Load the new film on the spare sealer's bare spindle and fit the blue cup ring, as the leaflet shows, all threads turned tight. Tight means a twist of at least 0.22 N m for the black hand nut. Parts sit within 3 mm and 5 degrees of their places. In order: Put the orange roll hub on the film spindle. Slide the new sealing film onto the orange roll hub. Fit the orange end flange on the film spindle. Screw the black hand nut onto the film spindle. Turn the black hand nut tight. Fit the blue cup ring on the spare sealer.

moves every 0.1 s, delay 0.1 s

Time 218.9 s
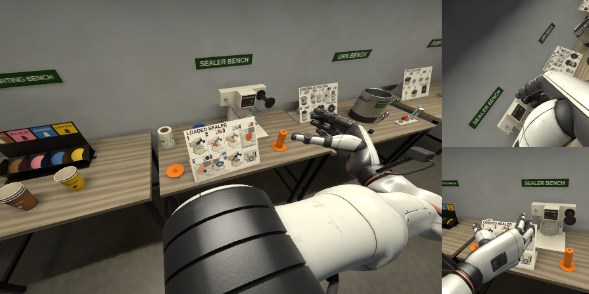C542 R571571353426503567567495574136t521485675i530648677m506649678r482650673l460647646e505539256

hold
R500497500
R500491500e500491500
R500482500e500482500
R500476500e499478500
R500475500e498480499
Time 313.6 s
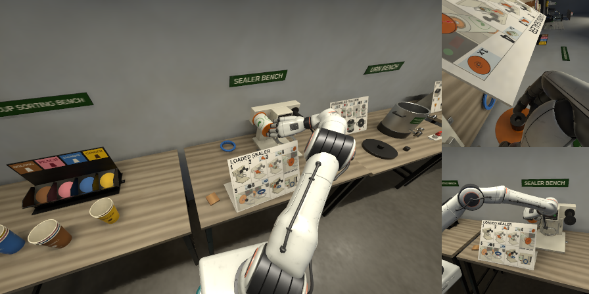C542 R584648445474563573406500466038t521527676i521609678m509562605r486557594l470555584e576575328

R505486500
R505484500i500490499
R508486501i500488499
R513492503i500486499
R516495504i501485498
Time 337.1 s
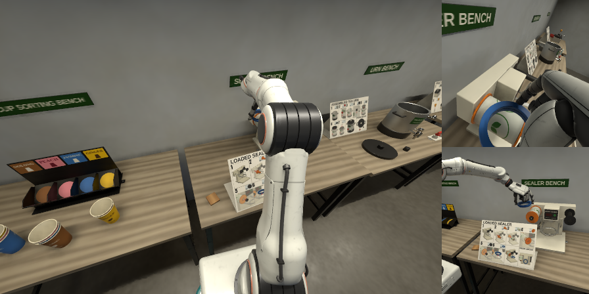C542 R562619450494595530591493540079t521497677i522632678m509564589r485560580l469559572e535546312

R561493484501504502500
R559501485501504501500
R558509486501504501500
R554521489500504501500
R549532491499503500500
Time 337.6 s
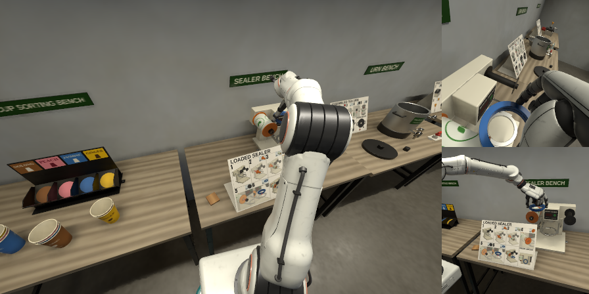C542 R595620443492595532594497534079t521497677i522632678m509564589r485560580l469559572e545545308

R541543494499502500500
R533550498498502500500
R523554503497502500500
R514552509498501500500
R504543516499500499500
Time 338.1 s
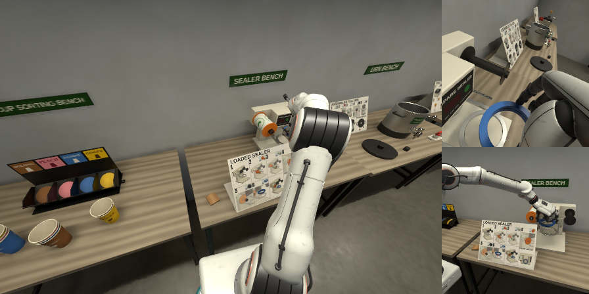C542 R614646443491596527595500531079t521497677i522632678m509564589r485560580l469559572e554553317

R497532522499500499500
R492519524
R492511521
R494504512
Rt502520502r500501499
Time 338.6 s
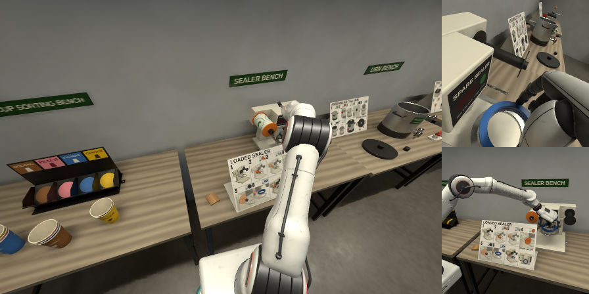C542 R613660454491596525595501531079t521497677i522632678m509564589r485560580l469559572e557565329

hold
hold
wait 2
R498498499
hold
hold
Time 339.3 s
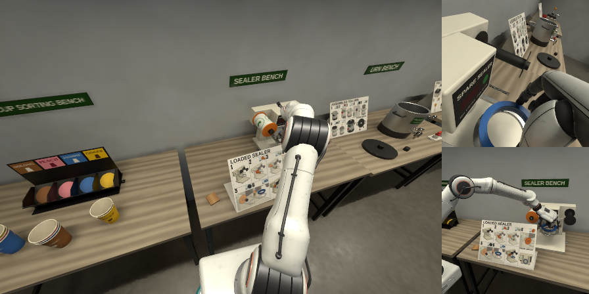C542 R612660454491596526595500531079t522497677i522632678m509564589r486561579l469559572e557566330

R499499499
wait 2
R501504500
R502508502501500500500
R502509503t500520502
R500506503
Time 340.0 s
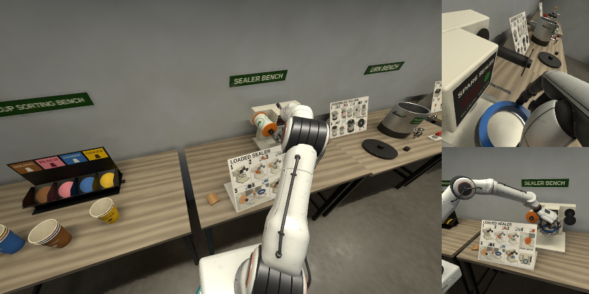C542 R613663455491596526595500531079t522497677i522632678m509564589r486561579l469559572e557567331

R499505501
R499505500
R499503499
R499503498
hold
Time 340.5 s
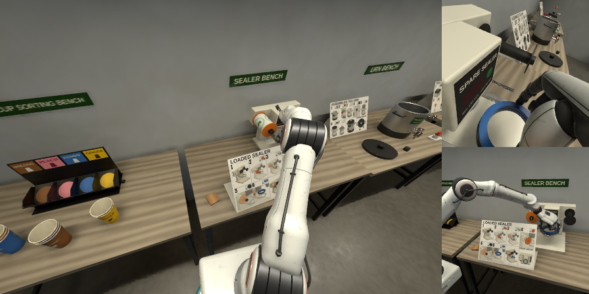C542 R613666456491596527595500531079t522497677i522632678m509564589r486561579l469559572e558569332

hold
hold
hold
R499501499
R499503499
R500503499
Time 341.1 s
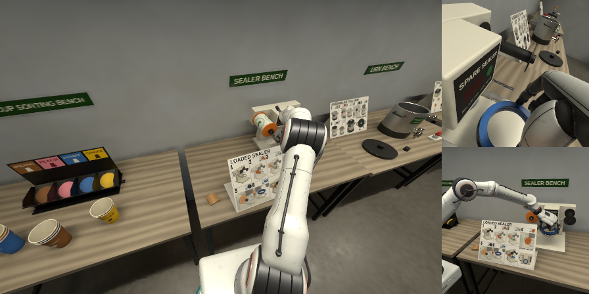C542 R612667456491596527595500531079t522497677i522632678m509564589r486561579l469559572e558569332

R500502499
hold
R499500499
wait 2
Rt499515501i500486501
Rt500505501i500495501
Rt500499500i500501500
Rt500499500i500501500
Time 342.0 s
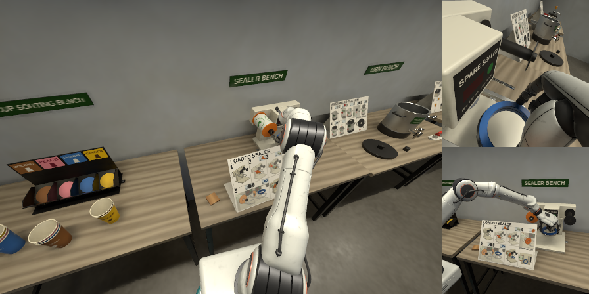C542 R613668456491596527595500531080t522497677i521632678m509564589r486561579l469559572e558570333

Rt500498500i500502500
Rt500498500i500502500
Rt500495500i500507500m500499503r500499502l500499502
Rt500489498i501511499m500499508r500496504
Rt500488497i501514497m500497511r500499507l501497507
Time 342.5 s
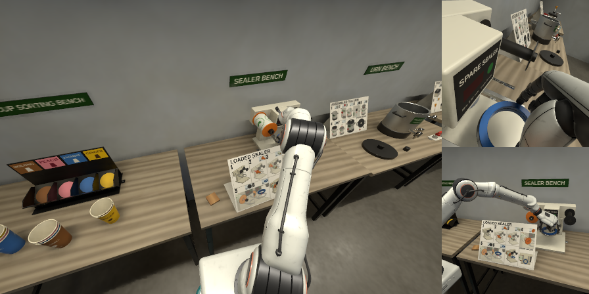C542 R613668456491596527595500531086t522493677i521637678m509564589r486560579l469559572e558570333

Ri500509497m500498510r500499505l501498504
Rt500499500i500503499m500500508r500500509l501498508
hold
Rm500501503r500499506l501499506
Rr500500503
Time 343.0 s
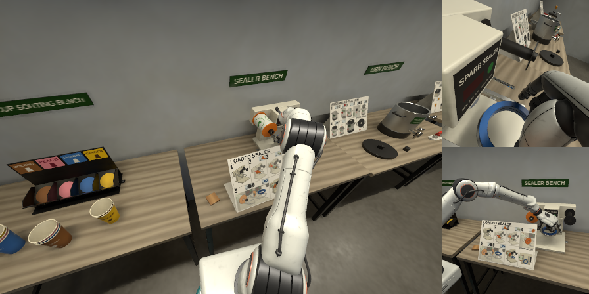C542 R612668456491596527595500531101t522483675i522650676m509562604r486557591l469556582e558570333

R500497498
R501489495r500500501
R502479490
R505472482m500500501
R508469475499500501500
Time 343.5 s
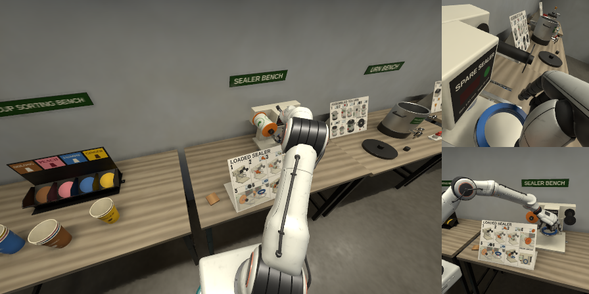C542 R613664454491596527595500531100t522484675i522649676m509562605r486557594l470555585e557567331

R510463470498501501500
R509458468
R508455469498500500500
R507455473
R506459478500499500500
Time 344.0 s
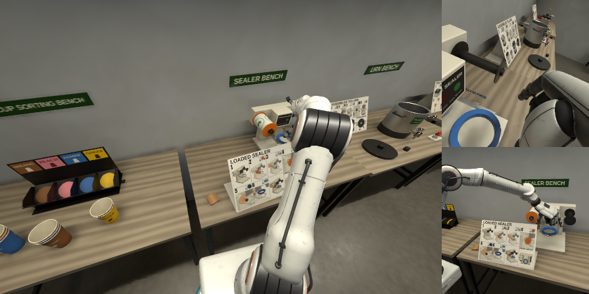C542 R618644439491596526595500530100t522484675i522649676m509562606r486557594l470555585e556553317

R505465482
R503472485
R502479489501500500500
R501488494
hold
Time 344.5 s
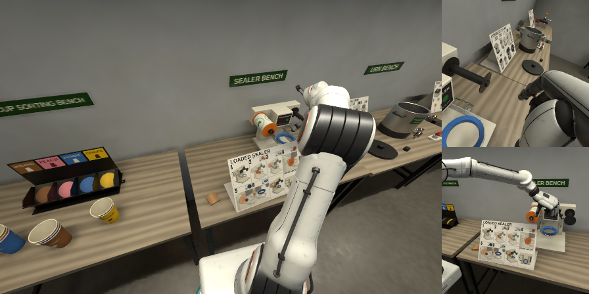C542 R621627431491596527595500531100t522484675i522649676m509562606r486557594l470555585e554546306

R499500499
hold
hold
hold
hold
